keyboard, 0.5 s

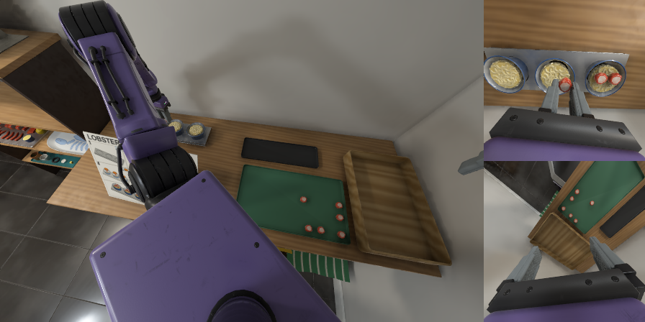R 419 239 89, 0 100 0, -66 0 75, 94. L -375 586 579, 1 100 -1, -95 1 32, 23. Base. Head 49 60. Camera 1517, 0 87 50, 100 0 0

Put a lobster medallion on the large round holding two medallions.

L> a72 f11 w34 q7 x5
